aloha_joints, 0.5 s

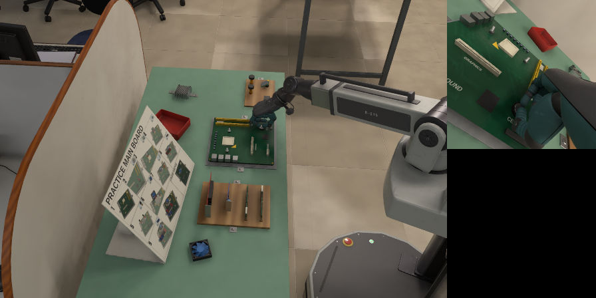R joints 19 74 66 32 -49 -57, 641 -117 16, 0 0 -100, 93 37 0, 0, tips 17 39 104, 19 57 103, 6 36 86, -9 32 78, -18 32 70. Torso joints 688. Base. Camera 185 1138 1228, 31 -63 -71, -90 -44 0
[0.337, 1.288, 0.066, 0.557, -0.856, -0.997, 0.00, 0.017, 0.039, 0.104, 0.019, 0.057, 0.103, 0.006, 0.036, 0.086, -0.009, 0.032, 0.078, -0.018, 0.032, 0.070, 0.688, 0.000, 0.000, 0.000]

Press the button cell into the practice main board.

[0.338, 1.273, 0.069, 0.563, -0.845, -1.008, 0.00, 0.017, 0.039, 0.104, 0.019, 0.057, 0.104, 0.006, 0.036, 0.086, -0.009, 0.032, 0.077, -0.017, 0.032, 0.071, 0.688, 0.000, 0.000, 0.000]
